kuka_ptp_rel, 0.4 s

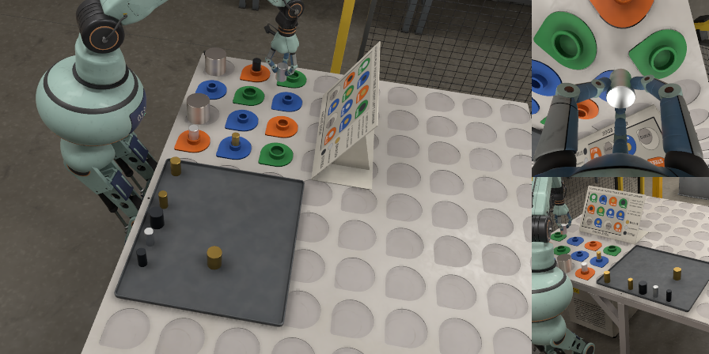R joints -31 46 82 -6 46 12, 485 300 101, 0 -1 -100, 93 38 -1, 33, tips 0 -23 145, 21 12 146, -22 13 146. Torso joints 278. Base. Camera 595 -1305 1292, -5 67 -74, 98 16 7

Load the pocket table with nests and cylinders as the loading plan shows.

PTP_REL {A1 -3.52, A2 10.04, A3 -18.94, A4 0.17, A5 9.12, A6 2.75}
GRIP(17.8)
